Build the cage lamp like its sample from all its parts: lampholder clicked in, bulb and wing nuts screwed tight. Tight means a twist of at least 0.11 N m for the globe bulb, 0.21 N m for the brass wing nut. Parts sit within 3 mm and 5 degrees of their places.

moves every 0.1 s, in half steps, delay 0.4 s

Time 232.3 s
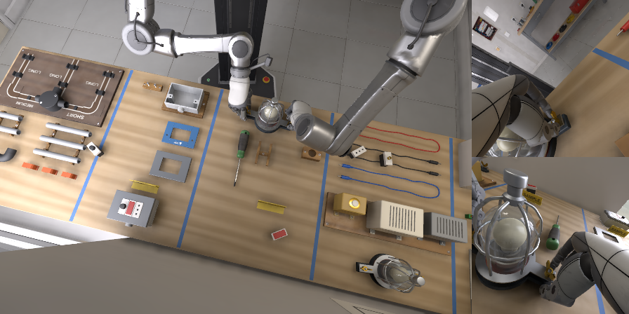C574 R517701350523597493469500405017t515529634i516575635m507549568r489546561e428664402 L555695337477597507478502402003t517462633i517434634m507451568r489454561e604593355

Rt501511499i501489499m500500502r500499502 Lt501491497i502510497m500500497r500500497
Rt502526494i502474494m500500498r500500498 Lt500494498i501507498m500500497r500499497
Rt505540486i505462487m500500496r500500497 Lt500495499i501506499m500500497
Rt503532488r500500497 Lt500496499i501505499m500500497r500499497
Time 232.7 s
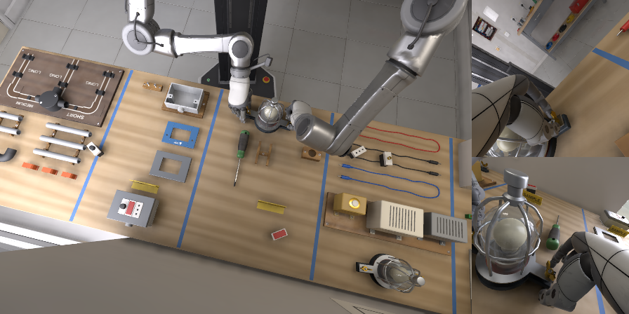C574 R517701350523597493469500405028t514522634i517584635m507547578r489544569e428664402 L555695337477597507478502402001t517461633i517435634m507453575r489456567e604593355

Rt502524492i502479493m500500497r500500497 L499496503504490498500t500496499i501504499m500499497
Rt501514496i497487496m500500497r500500497 L499492503508470498500t500498500i500503499r500499498
R501494502t500506499i495495499m500500497r500500497 L499484503510458497500t500499500i500502499m500499501r500500501
R497488504t500497501i497503501m500500497r500501497 L501476502510456497500t500501500i500501500m500500503r500500502
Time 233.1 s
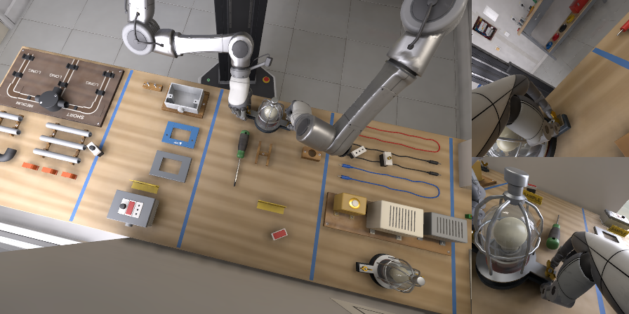C574 R517702350523597493469500405010t516533632i521571634m507547576r489544568e428664402 L555695337477597507478502402001t517461633i517434635m507453572r489455563e604593355

R495478503t499494501i498506501m500500497e496492487 L499468503508468498500t500501500m500500504r500501504
R495466503m500501500r500501501 L500460504t499503501i500499501m500500504
R496462502t499495501i500501501m500500507r500499506 L504450503497506499500t499505501i499498501m500502505r500502507
R498460501t499495500i500501500m500500507 L511440504493522499500m500502505r500501506e502444495
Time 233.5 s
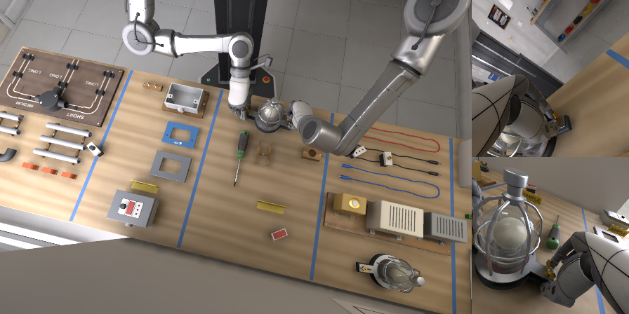C574 R517701350523597493469500405011t516532633i517572634m507547573r489544564e428664402 L555693337477597508501508400000t517460633i517436634m507452570r489455562e609594358

R500460500m500500507r500499506 L523440502489544501500m500501504
R498460496498498501500m500500502 L535454503485566501500
R487454477499492503500m500500502e486476467 L540464505484578499500m500499502
R470444448498484505500r500500501e464454448 L542466504483582497500
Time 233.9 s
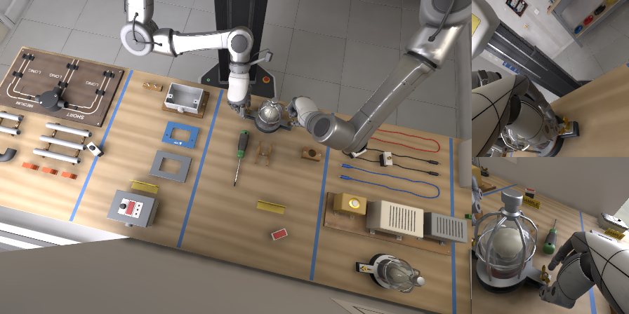C574 R516694350523597493469500405019t515527634i516577636m507547575r489544567e428663399 L556684338478597507507509401004t516464634i517434636m507454576r489457568e612586358

R450438415497474508500e439434438 L543466502482582495500
R433436392495464509500e417414438 L541466502484582494500m499499501
R420438389494460510500e403400446 L542466504487584495500
R412442400494458512500 L543466506487584495500
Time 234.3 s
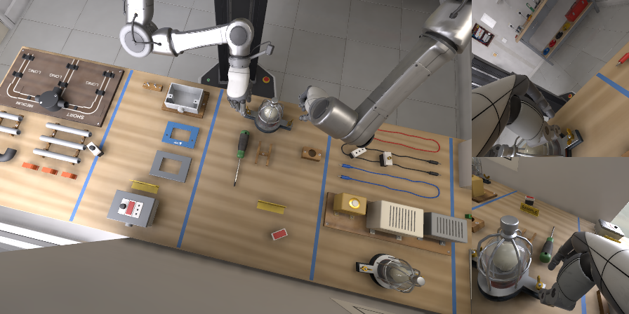C574 R514684346522597493473499404023t514523634i516578635m507547579r489543571e425657393 L564674338480598506459497409006t516466634i516433636m507454579r489456571e611572357

R405446421496456511500 L545466505487582495500
R399446446495454509500 L545466505488582494500e515442522
R391448477495454509500 L545466505488584494500e520444528
R383450505498456510500 L543466506490584494500e531446536
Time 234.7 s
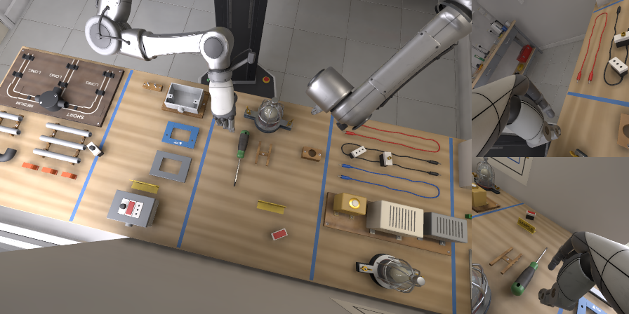C574 R499672324516599495500495400023t514523634i516578635m507547580r489543571e406637381 L573667338485599505414489451007t516466634i516433636m506453580r489456571e612559360

R377452535498456510500 L543466506490582494500e539452544
R373452559500454509500 L545468505491582495500e561468557
R379456571503458510500 L545468505493582495500e578482571
R392460576503464507500 L545468505493582495500e591492587
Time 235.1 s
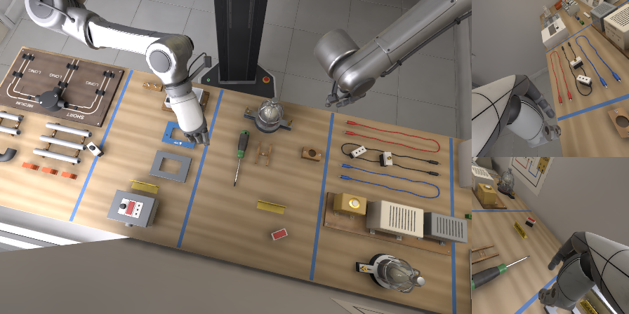C574 R476661314509600497534494406023t514523634i516578635m507547580r489543571e383614387 L583660338490599503401490512007t516466634i516433636m506453580r489456571e618546367

R414468566503472505500 L544470503495576494500e588498595
R439478549503480505500 L541474503496568495500e581508601
R465490528504488503500 L532478502496554497500e564512587
R485498511 L522484500496538497500e540506561
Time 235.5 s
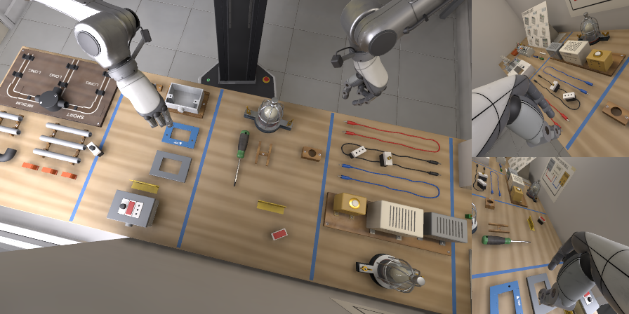C574 R450651327503600498562497422023t514523634i516578635m507547580r489543571e364586407 L592653339496600502427496568007t516466634i516433636m506453580r489456571e635540383

L512492501499522498500
hold
L501498502
hold
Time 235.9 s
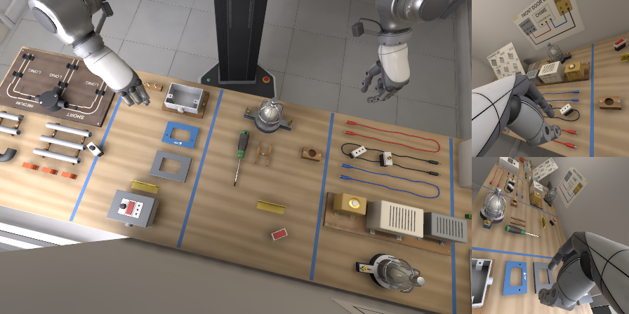C574 R438647336501600499572499431023t514523634i516578635m507547580r489543571e361574415 L600647339500600500466500594007t516466634i516433636m506453580r489456571e649541401

hold
hold
hold
L502498504
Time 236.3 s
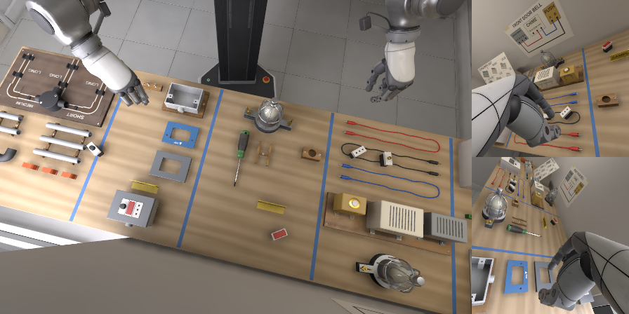C574 R438647335500600500572500431023t514523634i516578635m507547580r489543571e361574415 L601647339500600500472500596007t516466634i516433636m506453580r489456571e650541403

hold
R502498504
L501500502
hold
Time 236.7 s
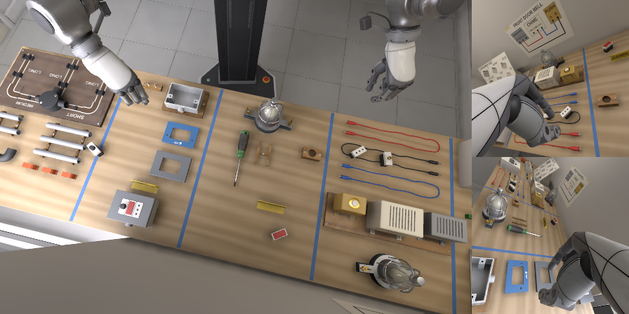C574 R438647335500600500572500431023t514523634i516578635m507547580r489543571e361575415 L601647339500600500472500596007t516466634i516433636m506453580r489456571e650541403

hold
hold
hold
hold
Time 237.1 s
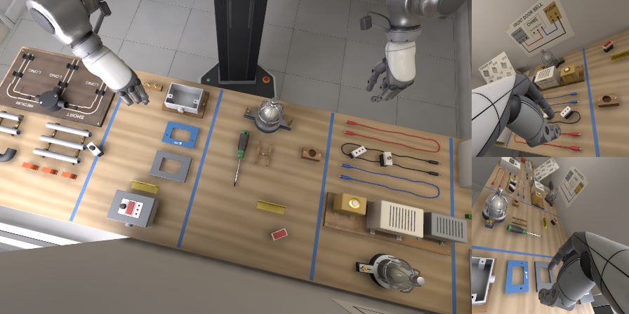C574 R438647336500600500572500431023t514523634i516578635m507547580r489543571e361575415 L602647339500600500472500596007t516466634i516433636m506453580r489456571e650541403

hold
hold
hold
hold
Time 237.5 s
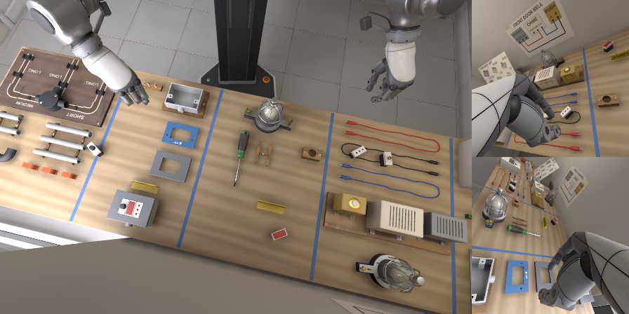C574 R438647336500600500572500431023t514523634i516578635m507547580r489543571e361575415 L602647339500600500472500596007t516466634i516433636m506453580r489456571e650541403

hold
hold
hold
hold
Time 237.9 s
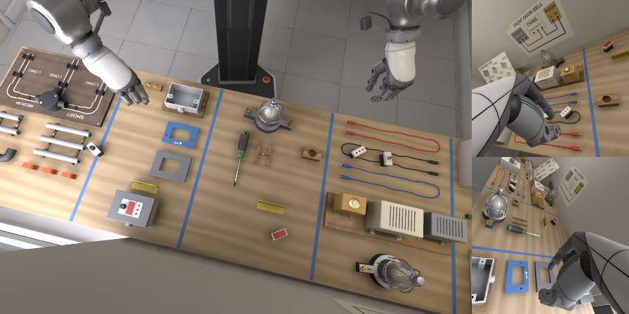C574 R438647336500600500572500431023t514523634i516578635m507547580r489543571e361575415 L602647339500600500472500596007t516466634i516433636m506453580r489456571e650541403

done
